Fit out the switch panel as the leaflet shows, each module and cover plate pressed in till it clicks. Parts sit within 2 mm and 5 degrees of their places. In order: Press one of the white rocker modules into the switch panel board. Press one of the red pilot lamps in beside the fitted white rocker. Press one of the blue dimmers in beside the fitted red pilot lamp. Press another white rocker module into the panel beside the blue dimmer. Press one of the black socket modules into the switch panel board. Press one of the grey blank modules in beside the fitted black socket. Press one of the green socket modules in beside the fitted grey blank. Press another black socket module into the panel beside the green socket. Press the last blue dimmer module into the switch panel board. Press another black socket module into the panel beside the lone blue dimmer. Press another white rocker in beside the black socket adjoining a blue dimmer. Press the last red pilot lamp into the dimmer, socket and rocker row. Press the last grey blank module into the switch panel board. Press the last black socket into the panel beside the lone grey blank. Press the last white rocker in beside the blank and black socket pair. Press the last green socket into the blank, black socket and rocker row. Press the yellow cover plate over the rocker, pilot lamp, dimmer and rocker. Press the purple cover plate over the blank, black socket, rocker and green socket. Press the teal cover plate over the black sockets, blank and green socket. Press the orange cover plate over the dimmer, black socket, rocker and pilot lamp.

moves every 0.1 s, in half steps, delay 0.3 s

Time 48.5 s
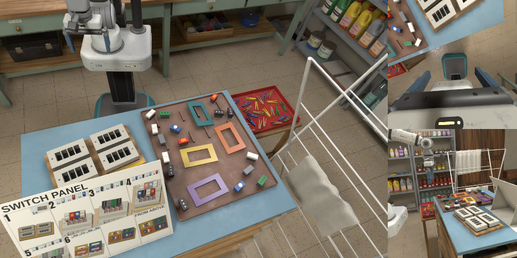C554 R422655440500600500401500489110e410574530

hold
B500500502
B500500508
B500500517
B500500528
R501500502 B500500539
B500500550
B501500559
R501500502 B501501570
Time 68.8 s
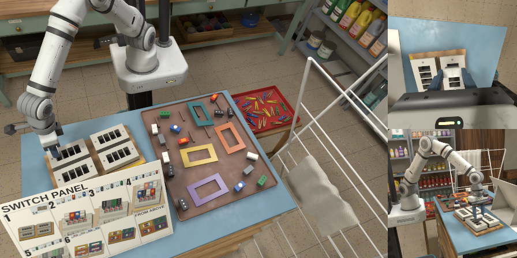C554 R396706366490599496448498586043e432597440

R500530500
R500532500
R500536500
R500540500
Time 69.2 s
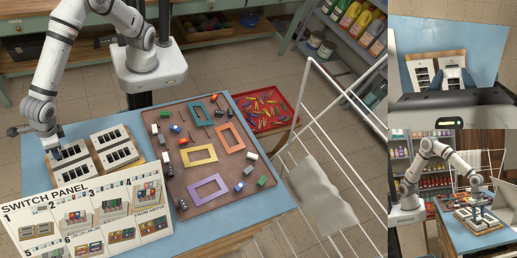C554 R395710366489599497448497585043e432598439

R500542503
R498534501502500499500
hold
R500526503
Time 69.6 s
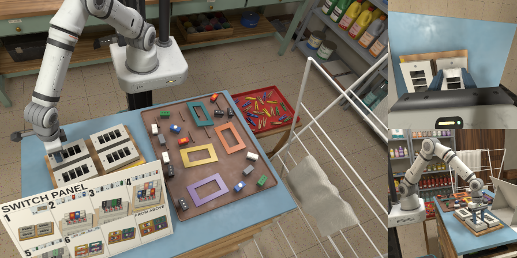C554 R395717366489599496448498585044e431601436

hold
R500524503
R501512502
R501500502
R501498502
R501496502
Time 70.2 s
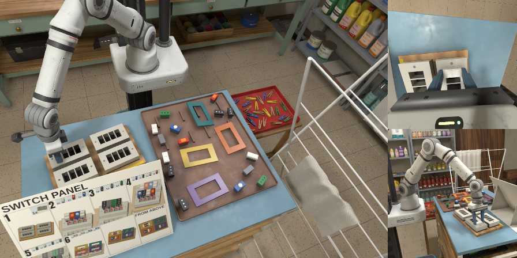C554 R395717366489599496448498585044e430602436

hold
hold
R501496502502500499511
hold
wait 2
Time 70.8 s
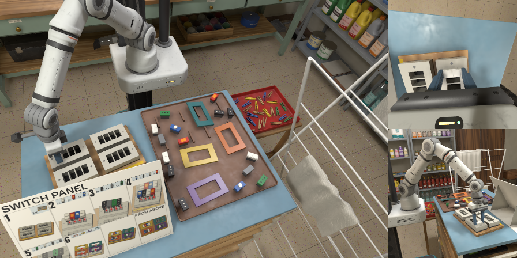C554 R395717366490599496448498585043e430601436

R500500500
hold
R504488502
R508468503500496500500
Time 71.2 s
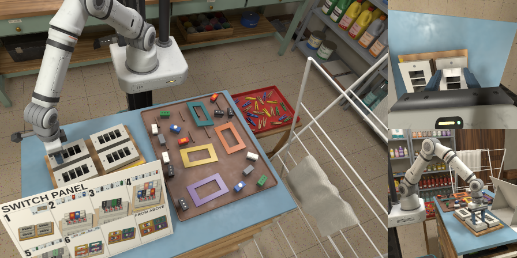C554 R395717366490599497448497585054e430601436

R528450508500490500503
R557446514503480500500
R582456519504472499500
R599472526504466499500
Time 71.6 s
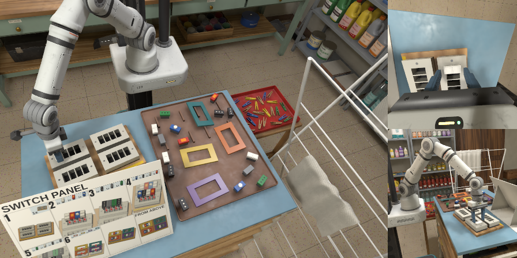C554 R397712367490599497446497584054e431600437

R606486528504462499500
R611496528505460496500
R611502528505462496500
R610504526505462496500
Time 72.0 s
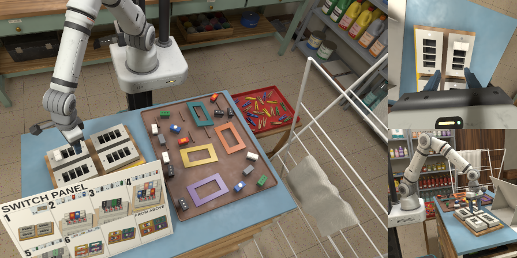C554 R415704371491600497430496571057e440592444

R610504526503462497500
R610504526503462497500
R610502529503462497500
R610502526505460496500
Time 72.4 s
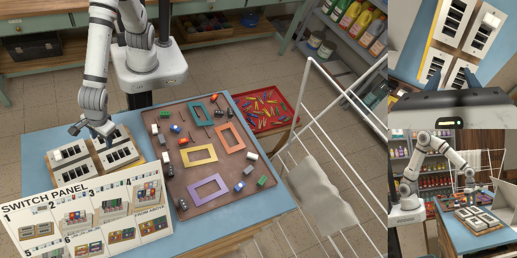C554 R438705377493600498412495548057e450588449

R610504526505460496500
R610504526503462497500
R611502528502462496500
R610502526502462496500
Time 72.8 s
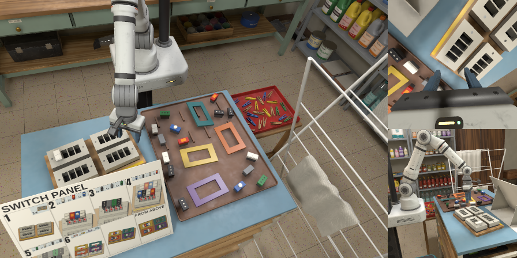C554 R462705382495600499402496521057e459586453

R609506525502462496500
R610508526502462496500
R604514526502464496500
R595524524502466496500
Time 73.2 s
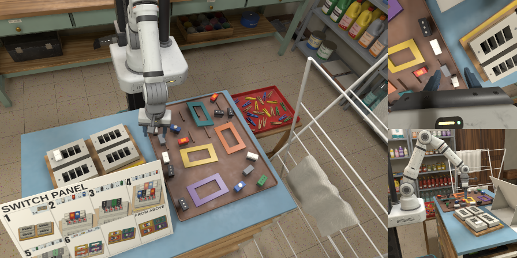C554 R485706388497600499400497493057e468585455

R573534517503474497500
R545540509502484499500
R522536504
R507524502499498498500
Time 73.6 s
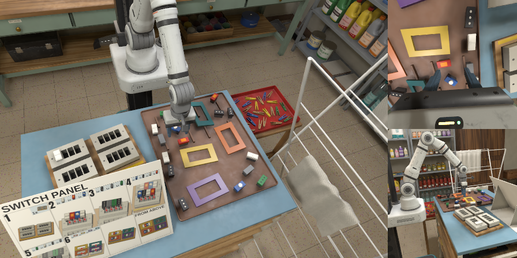C554 R506710393499600500405499467057e477587455

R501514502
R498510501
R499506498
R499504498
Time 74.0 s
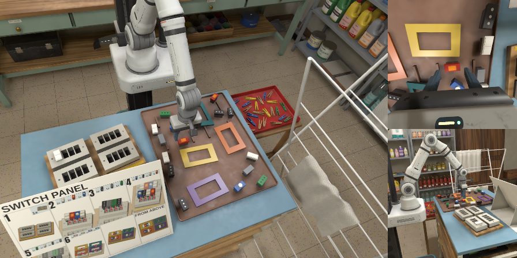C554 R511716394499600500407499463057e482590451

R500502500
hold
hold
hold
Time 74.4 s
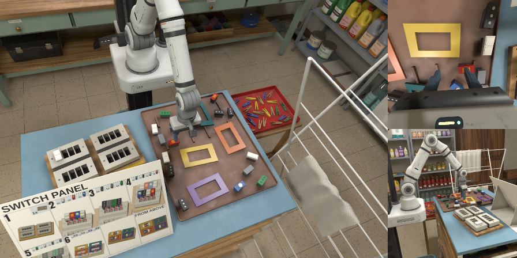C554 R511718394500600500407500463057e482590451

R501480504
R506460510500496500500
R515446529500492500500
R528446550500486500500
R537458571500480500500
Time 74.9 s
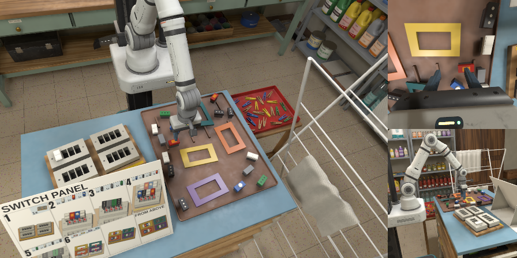C554 R511715395500600500407500463057e482590451

R545474585502476499500
R549488590502476499500
R550496592500474500500
R550502592501474502500
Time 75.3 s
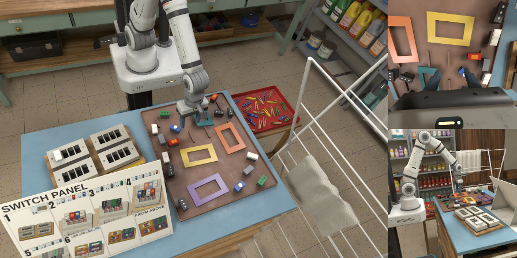C554 R517706406500600499412500452057e480584463

R549504593503474500500
R549506593502474499500
R550506594502474499500
R551510593502474499500
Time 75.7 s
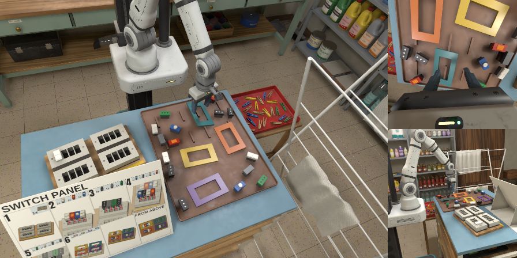C554 R528705426499600500423499436057e482581473

R549514590502476499500
R544524581500478500500
R538532568500480500500
R525538544502488499500
